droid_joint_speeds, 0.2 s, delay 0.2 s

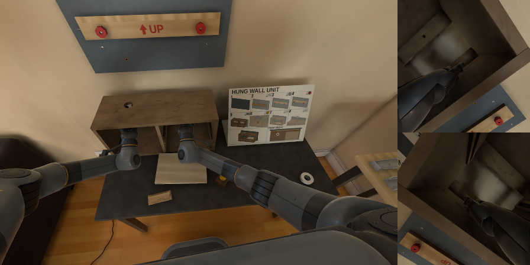R joints 32 8 -49 44 -107 -64 -37, 661 -46 270, 48 -2 88, 87 -4 -48, 28, tips 58 103 74, 33 143 96, 6 153 101, -22 145 97. L joints 50 41 -99 57 -67 -79 -18, 670 225 270, 47 -2 88, -88 5 47, 29, tips 60 -103 74, 33 -143 96, 6 -153 101, -22 -144 97. Torso joints 634. Base. Head -9 52. Camera 126 -11 742, 61 -9 -79, -15 -99 0

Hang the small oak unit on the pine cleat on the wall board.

[-0.01, 0.01, 0.00, 0.02, 0.00, 0.00, -0.01, 0.71, -0.005, 0.005, 0.000, 0.000, 0.000, 0.000, 0.000, 0.000, 0.000, 0.000, 0.000, 0.000, 0.00, 0.01, 0.00, 0.03, 0.00, -0.01, -0.02, 0.71, 0.000, 0.000, 0.000, 0.000, 0.000, 0.000, 0.000, 0.000, 0.000, 0.000, 0.000, 0.000, 0.000, 0.000, 0.000, 0.00, 0.00, 0.00]
